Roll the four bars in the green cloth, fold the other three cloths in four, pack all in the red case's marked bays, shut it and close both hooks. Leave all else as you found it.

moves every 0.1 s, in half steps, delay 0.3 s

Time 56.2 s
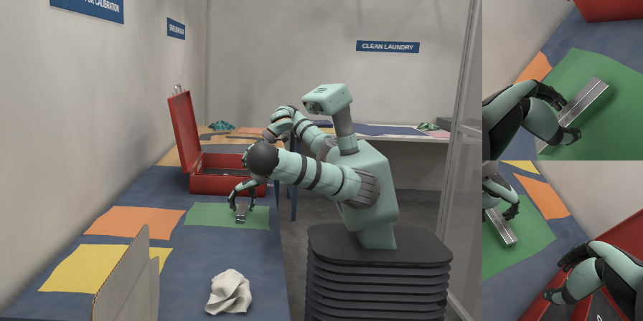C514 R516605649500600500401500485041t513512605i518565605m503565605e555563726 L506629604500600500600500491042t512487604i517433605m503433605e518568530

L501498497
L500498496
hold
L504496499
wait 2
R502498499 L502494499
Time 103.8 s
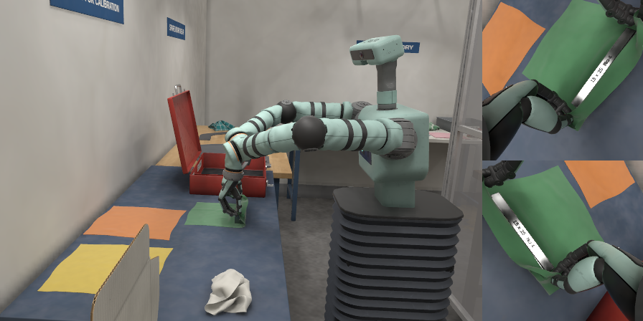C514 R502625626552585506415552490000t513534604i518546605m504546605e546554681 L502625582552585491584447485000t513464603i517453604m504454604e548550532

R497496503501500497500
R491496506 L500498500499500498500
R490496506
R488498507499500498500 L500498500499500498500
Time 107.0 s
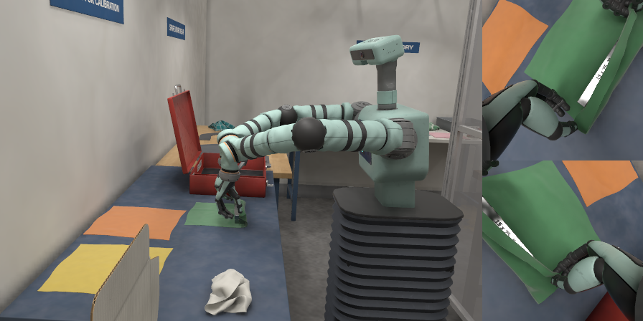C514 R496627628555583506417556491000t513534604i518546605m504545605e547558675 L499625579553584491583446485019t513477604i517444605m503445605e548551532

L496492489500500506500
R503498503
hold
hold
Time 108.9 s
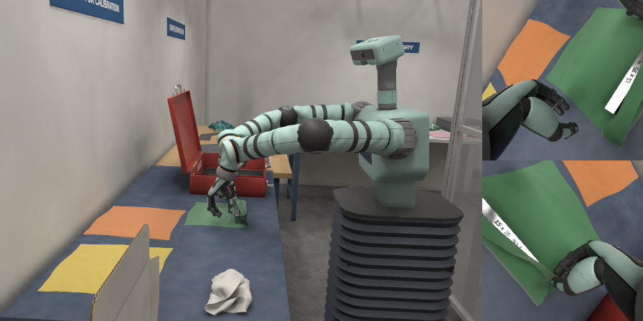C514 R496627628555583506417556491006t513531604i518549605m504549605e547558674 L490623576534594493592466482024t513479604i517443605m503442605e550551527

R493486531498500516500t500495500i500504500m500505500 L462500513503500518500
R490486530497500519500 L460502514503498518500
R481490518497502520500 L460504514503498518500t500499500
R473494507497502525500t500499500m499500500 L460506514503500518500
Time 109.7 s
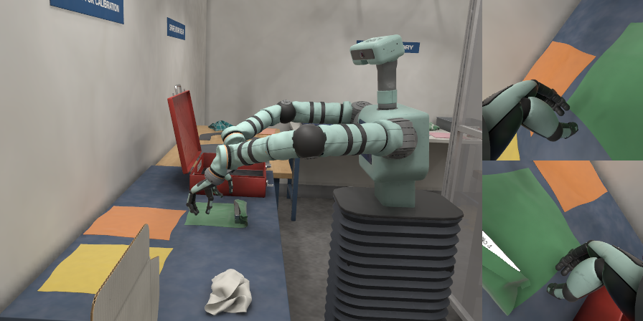C514 R488625634535594504407535490024t512521604i518557606m503558605e546554685 L472625580508600498598492482022t513478604i517444605m503443605e548556531

R452502500497500529500 L490506506501500508500
R456502498498500527500 L494504507500500506500
R465502499496500523500
R478502498497502519500 L503498501
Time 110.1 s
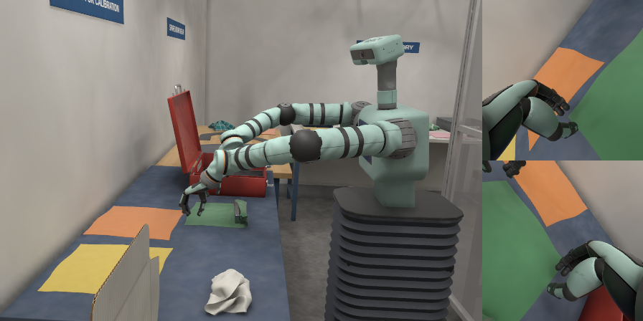C514 R476626634514599501402514489023t512522604i518557606m504557605e546556684 L466627582498600500598502483022t513478604i517444605m503443605e546559535

R488504498499500513500
R497504499
R502500499500500504500
hold
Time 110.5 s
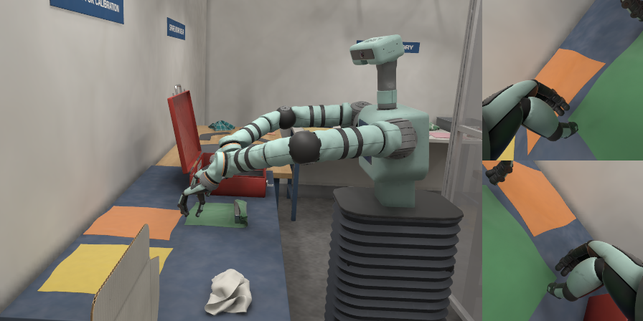C514 R468627633499600499401499489022t512522604i518556606m504557605e546560682 L465628583496600501598504483022t513478604i517444605m503443605e546560535

hold
hold
hold
hold
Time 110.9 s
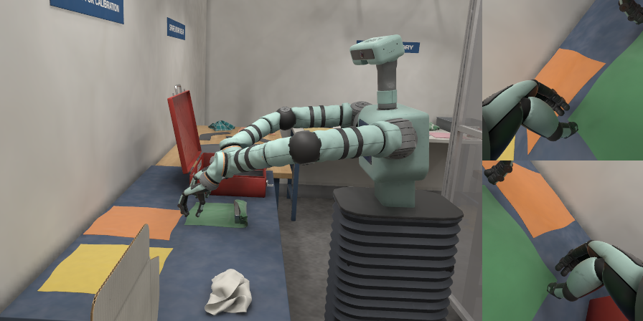C514 R468628632496600499401496489022t512522604i518556606m504557605e546561682 L465628583496600501598504483022t513478604i517444605m503443605e546560535

hold
R505496502
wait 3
R501504502m500499500 L501504502
R498512501i500499500 L498512501t500499500i500501500m500501500
R496516501t501504499i500496499m500498499 L496516501t500497500i500503500
R497518503t500502500i500499500m500499500 L494518502t500499500i500501500m500501500
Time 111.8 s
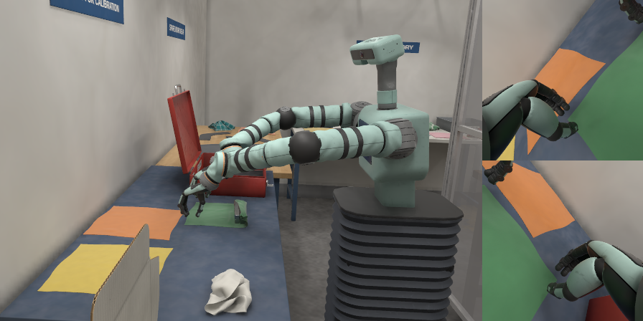C514 R468628632496600499401496489022t512522604i518556606m504557605e546560682 L465628583496600501598504483022t513478604i517444605m503443605e546560535

R499518503t500503499i500497499 L494516502t500498500i500502500m500501500
R499514503t500499500i500501500 L496512501t500501500i500499500
R501506502
Rt500499501 L503498501
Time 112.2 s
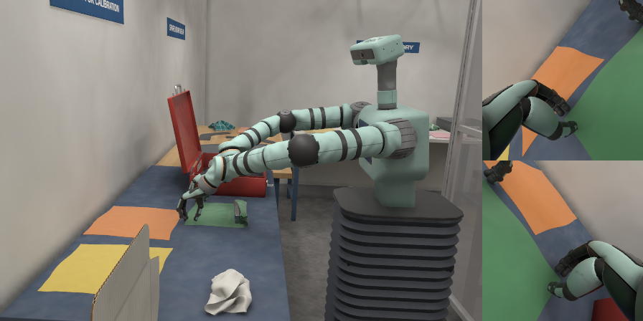C514 R467632632496600499401496489018t513524604i518554605m504555605e547564680 L463632583497600501598503483019t513476604i517445605m503444605e545563538

Rt500498501
Rt500502500i500497500m500498500 Lt500500501
Rt501507499i500494499m500496499
hold
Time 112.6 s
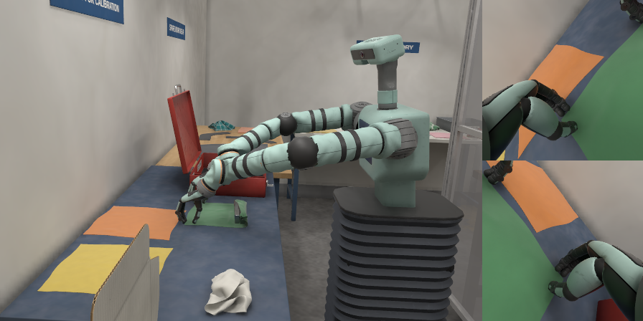C514 R466634633496600499401496489018t513525604i518555605m504555605e547566678 L463633583497600501598504483019t513476604i517445605m503445605e545565539

Rt501504499
Ri500499500 Lt500501500
Rt500498500i500501500
Rt499497501
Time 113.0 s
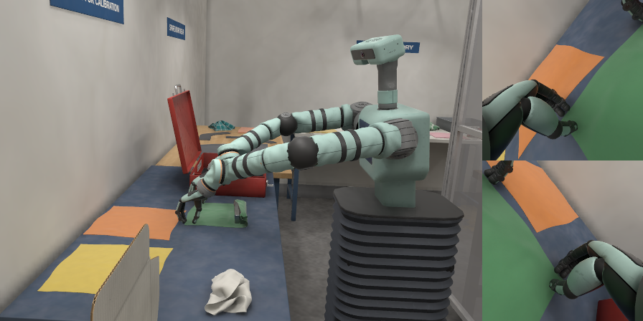C514 R466634633496600499401496489009t513529603i518550604m504552605e547566678 L463633583496600501598504483019t513476605i517445605m503445605e545565539

Ri500502501
Rt499496502m500500501
hold
Rt500497501
Rm500499500
Ri500499500
Rt500498501 Lt500499500i500501500
Rt500497501i500501500 Lm500501500
R505500502m500501500 L504500500t500498500i500503500m500502500
Ri500502500m500502500 Lt500496499i500503499m500501500
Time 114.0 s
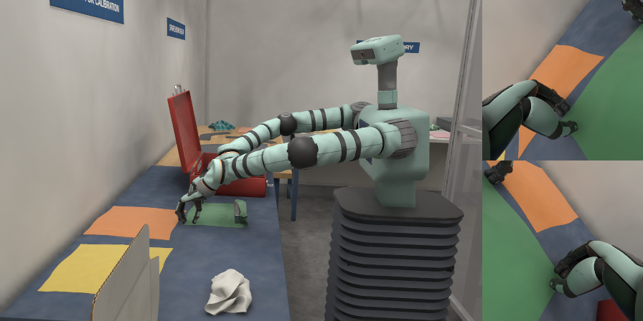C514 R466634632496600499401496489009t513529604i518550605m504551605e547566678 L463633583497600501598504483019t513476605i517445605m503445605e545565539

R507500501i500501500m500501500 L506500500t500498500i500503500m500502500
Lt500498500i500502500m500501500
R507500501t500498501i500498500m500498500 L504498500t501495499i500504499m500502499
Rt500501500m500499500 L504498500t500501500i500501500m500501500
R507500501t500505499i500496499m500498499 L506498500t500497499i500503499m500502499
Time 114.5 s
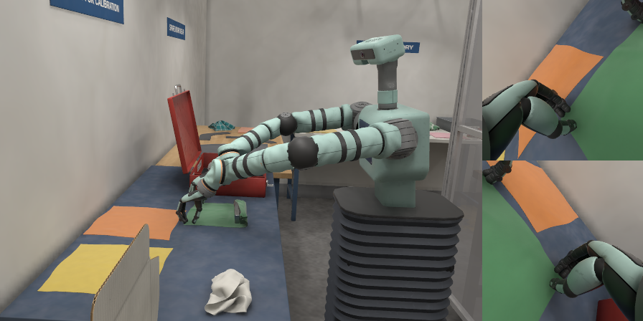C514 R466634632496600499401496489010t513529604i518552605m504552605e547566679 L463633583496600501598504483014t513473604i517448605m503446605e545565538

R508502503t501509498i500494498m500497499 L507498501t500494499i500504499m500502500
R508500503t501508498m500497499 Lt500498501i500502501m500504501
Rm500497499 L504498500t500501500i501500500m500500501
R505498502i499497499 L504498500t500497499i500503499m500502499
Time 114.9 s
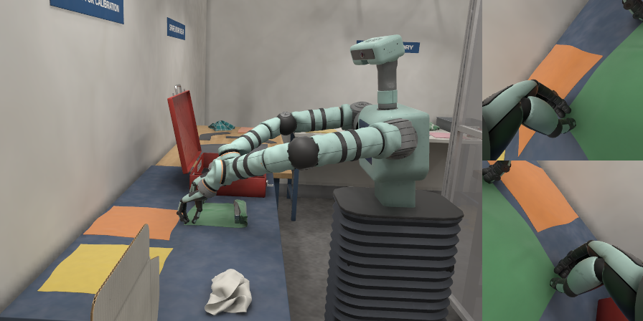C514 R467634632496600499401496489007t513531603i518550605m504551605e547565679 L464634583496600501598504483009t513471604i517450605m503448605e545565538

R507498501t500504499m500498500 L506498500t501491497i500507497m500504498
hold
R507498501i500496499 L505496502i500504499
Ri500495499 L505496502t500496499
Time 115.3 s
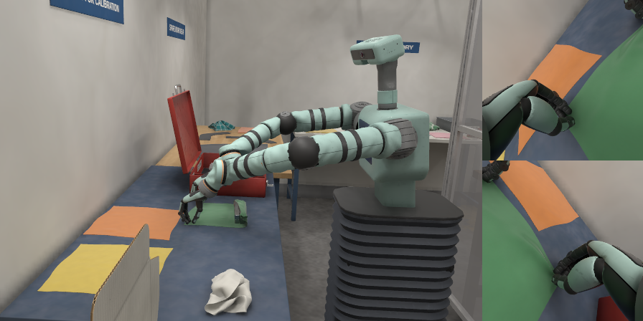C514 R467634633496600499401496489000t514536603i518547604m504548604e547565680 L464634583496600501598504483004t513468603i518453604m504451605e546565537

R505500502t501505498m500498499 L504496500
R505500502
Ri500495498 Lt500504502i500499501m500499502
Lt500501502i500501501m500502502
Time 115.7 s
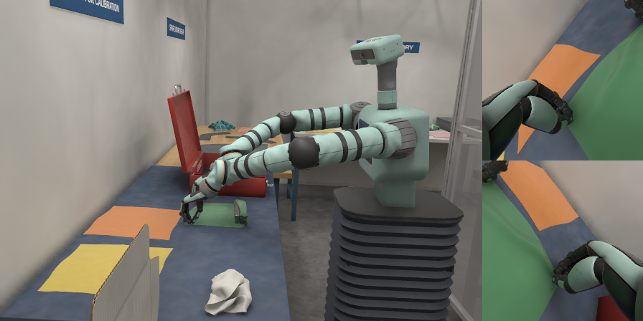C514 R468634633496600499401496489000t513536603i517547604m504547604e547564681 L465634583496600501598504483000t513463602i518456604m504455603e546565537

Rm500499500 Li500502501
Lt500498501i500504500m500504500
Lt500496500i500505499m500505500
Lt500495500i500506498m500505500
Li499503499m500501499
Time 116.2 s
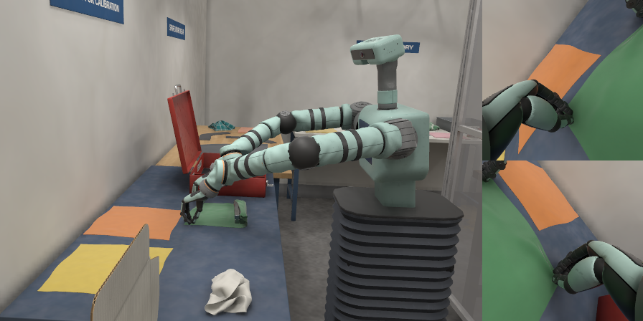C514 R468634633496600499401496489000t513537602i518547604m504546604e547564681 L465634582496600501598504483000t512465604i518455606m504456605e546564537

Lt501493497i499506498m500502498
Lt502487496i498510497m500505498
Lt502486495i498511496
Lm501505498
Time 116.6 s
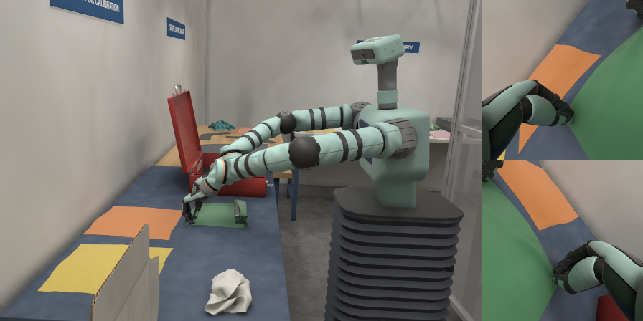C514 R468634633496600499401496489000t513537602i518547604m504546604e547565681 L465633582496600501598504483000t512464605i519457606m503459606e546564537

R504498500 L504498500t502486495i499510496m501505498
R509490501 L507490501
R511482500 L510482503
R513474499 L512474504
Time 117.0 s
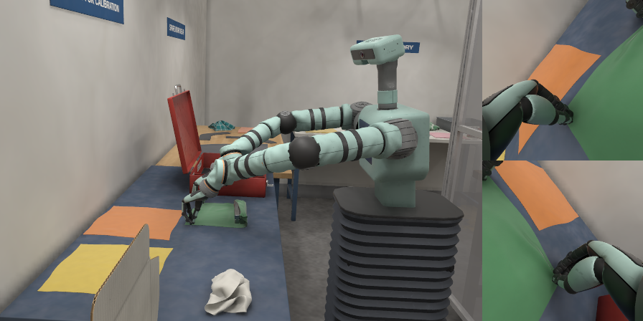C514 R468634633496600499401496489000t513537602i518547604m504546604e547565681 L465633582496600501598504483000t511463605i517458605m503461605e546564537

R513470499 L514472503
R513472499 L513474501
R511478500 L512478502t501499500i501500500m500497500e501484497
Lt501500499
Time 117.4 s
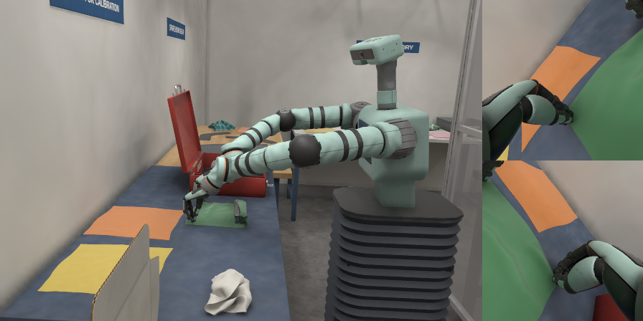C514 R469631632496600499401496489000t513537602i518547604m504545604e547562683 L466631583496600501598504483000t511463605i517458605m503461606e546562535

Li500501500
hold
Lt501498499i499503499m500501499
hold
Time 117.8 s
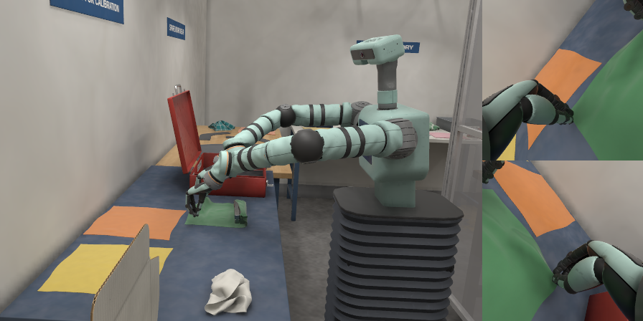C514 R471627632496600499401496489000t513537602i518547604m504545604e546558684 L468627583496600501598504483000t512463605i518457606m503459606e547559533

Lt501497499
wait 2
Lt501496499i500502499
hold
Lt501497499
Lt501497499i500501500
Li501500500
